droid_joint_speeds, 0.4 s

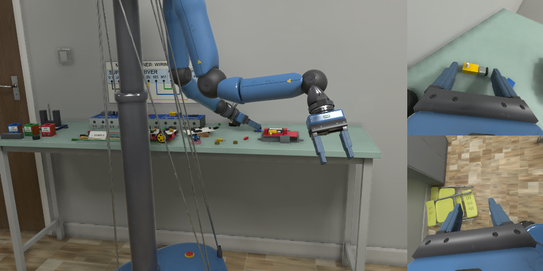R joints 35 8 90 -26 -75 -112, 430 -574 954, 7 -57 -82, -97 14 -18, 60. L joints 41 -4 66 78 -28 85, 476 421 822, 85 12 -50, 14 -99 -1, 78. Torso joints 819. Base. Camera -40 -1493 1270, 12 96 -24, 99 -14 -3

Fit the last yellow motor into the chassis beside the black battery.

[0.00, 0.00, 0.00, 0.00, 0.00, 0.00, 0.36, 0.00, 0.01, -0.04, 0.09, 0.00, -0.09, 0.60, 0.000, 0.000, 0.000, 0.000]
